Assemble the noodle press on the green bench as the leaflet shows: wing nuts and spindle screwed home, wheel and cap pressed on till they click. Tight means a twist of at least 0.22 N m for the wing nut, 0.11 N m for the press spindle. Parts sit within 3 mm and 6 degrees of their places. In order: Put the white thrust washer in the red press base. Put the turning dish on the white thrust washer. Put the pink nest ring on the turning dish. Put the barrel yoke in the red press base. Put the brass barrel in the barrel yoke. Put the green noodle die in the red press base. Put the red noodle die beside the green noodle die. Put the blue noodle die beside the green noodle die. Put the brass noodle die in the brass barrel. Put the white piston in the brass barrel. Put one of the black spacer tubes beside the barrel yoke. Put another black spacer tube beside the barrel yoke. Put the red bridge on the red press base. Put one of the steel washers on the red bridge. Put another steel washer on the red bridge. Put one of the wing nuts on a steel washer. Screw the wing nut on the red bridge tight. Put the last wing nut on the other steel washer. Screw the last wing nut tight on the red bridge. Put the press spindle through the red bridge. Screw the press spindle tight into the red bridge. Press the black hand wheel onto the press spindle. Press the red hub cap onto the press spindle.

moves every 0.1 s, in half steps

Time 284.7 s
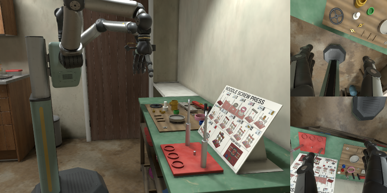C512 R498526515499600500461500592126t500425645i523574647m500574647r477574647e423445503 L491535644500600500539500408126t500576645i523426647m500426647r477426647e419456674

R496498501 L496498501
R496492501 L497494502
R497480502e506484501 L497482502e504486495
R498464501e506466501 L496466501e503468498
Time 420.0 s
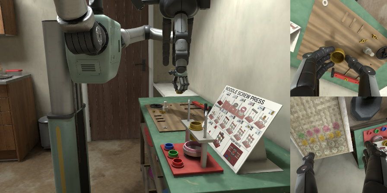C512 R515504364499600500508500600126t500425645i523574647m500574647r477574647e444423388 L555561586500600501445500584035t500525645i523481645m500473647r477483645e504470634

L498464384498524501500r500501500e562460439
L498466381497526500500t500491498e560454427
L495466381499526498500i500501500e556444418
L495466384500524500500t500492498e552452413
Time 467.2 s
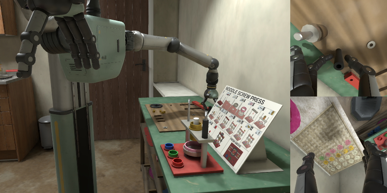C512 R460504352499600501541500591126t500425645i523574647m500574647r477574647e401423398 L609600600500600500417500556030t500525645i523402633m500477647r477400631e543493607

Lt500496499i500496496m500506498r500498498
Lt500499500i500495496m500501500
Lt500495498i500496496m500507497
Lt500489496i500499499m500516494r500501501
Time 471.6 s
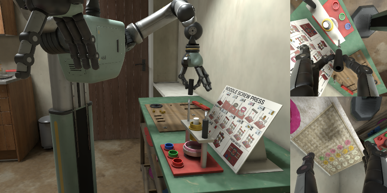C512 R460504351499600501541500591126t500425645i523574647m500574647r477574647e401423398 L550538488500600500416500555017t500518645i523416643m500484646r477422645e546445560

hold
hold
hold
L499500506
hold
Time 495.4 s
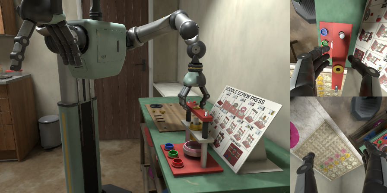C512 R442504380499600501549500587126t500425645i523574647m500574647r477574647e387423433 L550557472498600495599502512048t500534645i523468647m500468647r477468647e544462547

L499454506
L498444517t500499500
L496448535502500499500
L494472562504498499500e510472543
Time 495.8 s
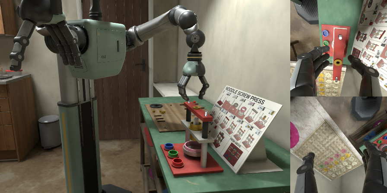C512 R441504380499600501549500587126t500425645i523574647m500574647r477574647e387423433 L549546476499600496599501512048t500534645i523468647m500468647r477468647e544456551

L491496582504496499500
L494506575504496499500
L497506552
L498502527
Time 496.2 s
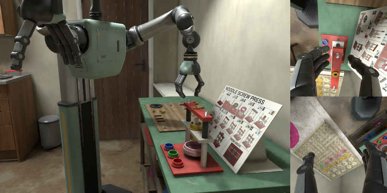C512 R442504381499600501549500587126t500425645i523574647m500574647r477574647e387423433 L549547490500600498599500514048t500534645i523468647m500468647r477468647e548454563

L497500510
hold
hold
Lt500501500
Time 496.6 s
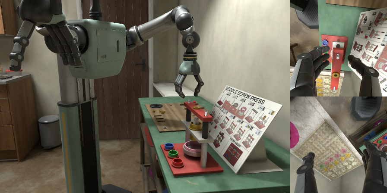C512 R441504380499600501549500587126t500425645i523574647m500574647r477574647e387423433 L548547490500600498599500514048t500534645i523468647m500468647r477468647e548454563

Lt500506502i500490502m500494501r500490502
Lt500520504i500470501m500480503r500470501
Lt500533502i500446493m500467502r500447492
L498498501t500532499i500441481m500466498r500442481
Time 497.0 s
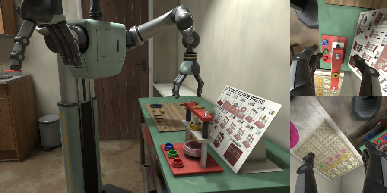C512 R442504380499600501549500587126t500425645i523574647m500574647r477574647e387423433 L548547491500600498599501514095t500556649i523427647m500443650r477428646e548454563

Lt500526496i500460482m500477496r500460482
Li500487491
Li500493494r500493494
hold
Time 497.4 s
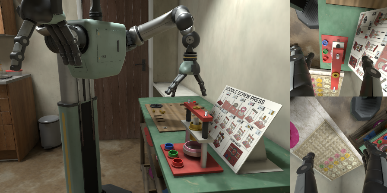C512 R442504380499600501549500587126t500425645i523574647m500574647r477574647e387423433 L548547490500600498599501514126t500574646i523402633m500427646r477399630e548454563

L500500507500498500500t500500499m500502500r500498498
L505506524t500496499m500506500
L511514544503496500500t500492500m500509500
L519522568503494500500t500490500m500510500
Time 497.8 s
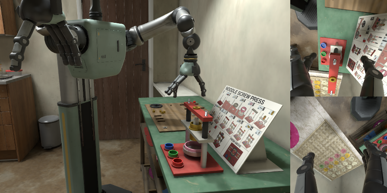C512 R441504380499600501549500587126t500425645i523574647m500574647r477574647e387423433 L550549497500600500599500516117t500569645i523398630m500435647r477398629e549455567

L526530588502490499500t500489500m500510500
L529536601500488500500t500491500m500510500e518516581
L529538606500486500500t500493500m500511500
L529536606500484500500t500494500m500511500
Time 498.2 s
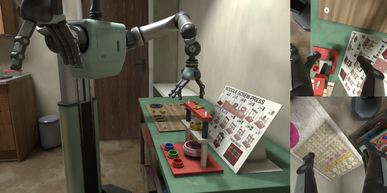C512 R442504380499600501549500587126t500425645i523574647m500574647r477574647e387423433 L557557518500600500597500526094t500559646i523398630m500447647r477398629e554458585

L528536604500484500500t500494499m500511498
L528538604500484500500t500493499m500511494
L528538604500484500500t500492499m500511489e492524583
L529538606503484500500t500491500m500511487e488522581
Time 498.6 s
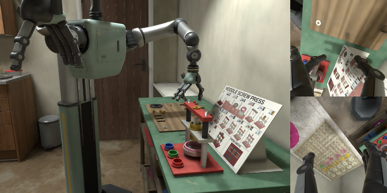C512 R442504380499600501549500587126t500425645i523574647m500574647r477574647e387423433 L564566541500600500593500538071t500551645i523398630m500463638r477398629e554465606

L530536603502482499500t500491497m500510490e484526579
L530538603500482500500t500491493m500510494e480530580
L530538603500484500500t500491490m500504498e476532575
L527540602500486500500t500491487m500503499e473532570
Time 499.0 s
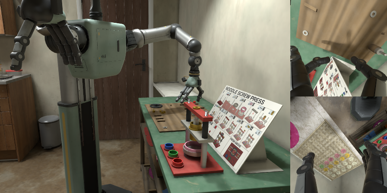C512 R442504380499600501549500587126t500425645i523574647m500574647r477574647e387423433 L571575563500600500587500549049t500539638i523398630m500472631r477398629e549471624

L526542601500486500500t500491490m500502500e470544567
L527542600502488499500t500491494e470546563
L527544600502490499500t500496501i500499499m500503499e468544557
L526546598500492500500t500498503i500501501m500511496r500503503e467540552
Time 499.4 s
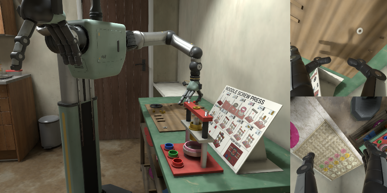C512 R442504381499600501549500587126t500425645i523574647m500574647r477574647e387423433 L577585585499600500583500556038t500530630i523399630m500475630r477398629e542480639

L524548595500492500500t500503500i500499499m500501500r500499500e469538546
L521546584t500500498m500498501e477530532
L515544574500498497500t500499498m500495502r500499499
L512536556t500498499
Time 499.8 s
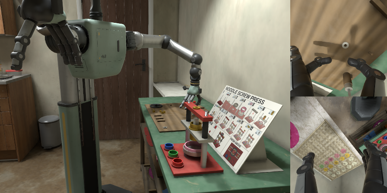C512 R442504381499600501549500587126t500425645i523574647m500574647r477574647e387423433 L582595603500600500581500559037t500530629i523399631m500476630r477399630e535487647

L507530542t500496499m500501500
L506520528i500498498m500499500r500498498
L503512518
L500504507t500499500r500497497
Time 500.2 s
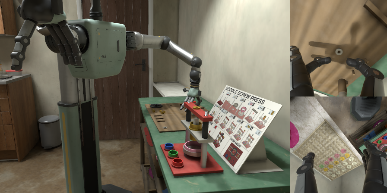C512 R442504381499600501549500587126t500425645i523574647m500574647r477574647e387423433 L583599608500600500581500559035t500527629i523399631m500475630r477399631e534489648

Li500497497
hold
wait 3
L498498497
hold
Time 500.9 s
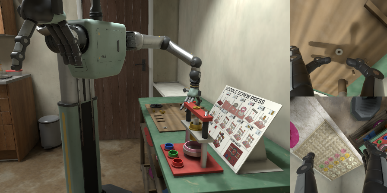C512 R442504381499600501549500587126t500425645i523574647m500574647r477574647e387423433 L583599608500600500581500559035t500527629i523399631m500475630r477399631e534489648

hold
hold
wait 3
L500518500
L500538500
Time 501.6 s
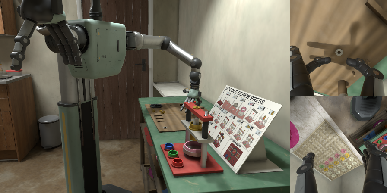C512 R442504381499600501549500587126t500425645i523574647m500574647r477574647e387423433 L583602608500600500581500559035t500527629i523399631m500475630r477399631e535489648

L498546501
L498544501
L498532501500500500500
L498518501
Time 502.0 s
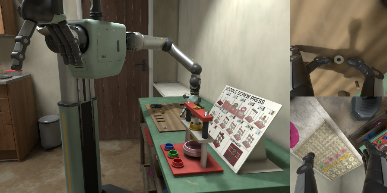C512 R442504381499600501549500587126t500425645i523574647m500574647r477574647e387423433 L583610608500600500581500559035t500527629i523399631m500475630r477399631e538492644

L499506498
Lr500498498
hold
Lt500498501i500498498m500501501
Lt500495501m500504501
hold
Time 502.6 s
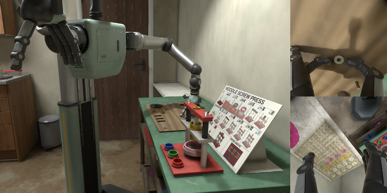C512 R442504381499600501549500587126t500425645i523574647m500574647r477574647e387423433 L584611608500600500581500559033t500526629i523400631m500476630r477400631e538492644

Lt500496500m500505500
Lt500497500m500505500
Lm500505500
Lt500497500m500505500
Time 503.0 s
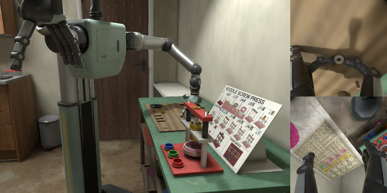C512 R442504381499600501549500587126t500425645i523574647m500574647r477574647e387423433 L584611608500600500581500559023t500522629i523400631m500482630r477400631e538492644

Lt500497500m500505500
Lt500497500m500505500
Lt500500499i500498498m500502499
Lt500498499i500501500m500504498r500501501
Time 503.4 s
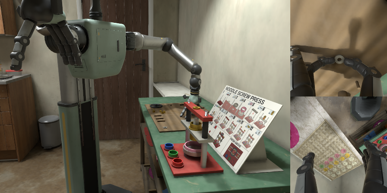C512 R442504380499600501549500587126t500425645i523574647m500574647r477574647e387423433 L584611608500600500581500559020t500521629i523400631m500484630r477400631e538492644

Li500503503r500503503
Lt500496499i500504504m500505498r500505504
Li500505504r500506505
hold
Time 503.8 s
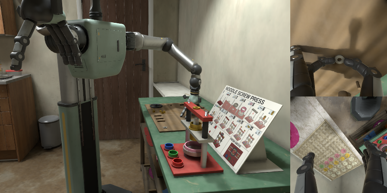C512 R442504380499600501549500587126t500425645i523574647m500574647r477574647e387423433 L583611607499600500581501559019t500521629i523402633m500485630r477401633e538492644

L500504503
hold
L500502503i500504503r500505504
L500496503
L501488504
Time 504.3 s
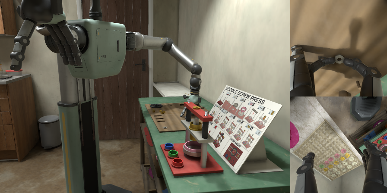C512 R442504380499600501549500587126t500425645i523574647m500574647r477574647e387423433 L583610607499600499581501559018t500521629i523405636m500485630r477404635e538492644

L500478503t500496498i500503502m500506497r500504503
L498466497i500502502r500504503
L490450480
L484436462i500501500r500503502
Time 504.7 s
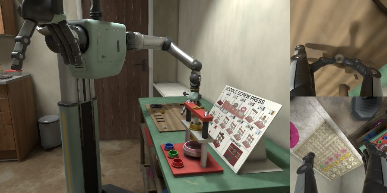C512 R442504381499600501549500587126t500425645i523574647m500574647r477574647e387423433 L583603606500600500581500559017t500520629i523410639m500486630r477409638e536490646

L477434440500502500500
L471440422500504500500i500503502m500506498
L468444411501506502500i500506503r500502501
L467444410501506502500
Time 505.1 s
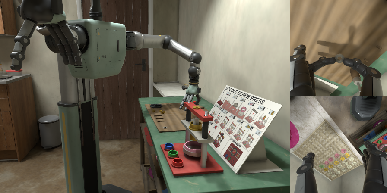C512 R442504381499600501549500587126t500425645i523574647m500574647r477574647e387423433 L577590590500600500582500557017t500520629i523413641m500486630r477411640e538487644

L467444410500508500500t500496498i500503502r500503501
L467448412500510500500i500504502r500503502
L469450418501510502500r500504502e534474449
L472454426500510503500i500501500r500505502e532466446
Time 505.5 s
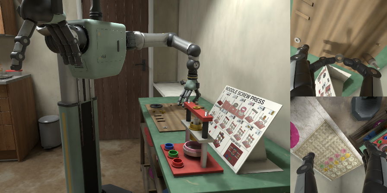C512 R442504380499600501549500587126t500425645i523574647m500574647r477574647e387423433 L570578570500600501586499551017t500520629i523419644m500486630r477415642e545483634

L478464444498508501500i500501500r500502501e522464453
L485476464500504500500i500502501r500503501
L492488483500502500500i500503501r500504502
hold
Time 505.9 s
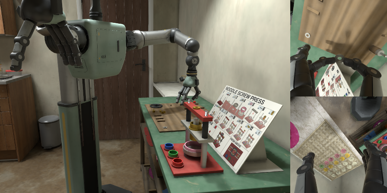C512 R442504380499600501549500587126t500425645i523574647m500574647r477574647e387423433 L567573561500600501588500547017t500520629i523421645m500486630r477420644e548477627

hold
hold
L498500501
hold
hold
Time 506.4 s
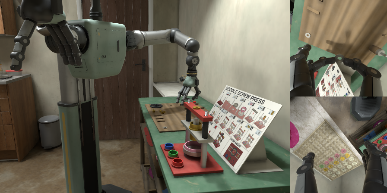C512 R442504380499600501549500587126t500425645i523574647m500574647r477574647e387423433 L567573561500600500588500547017t500520629i523422645m500486630r477422645e548478627

L498500501
hold
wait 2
B500498503
B502490510
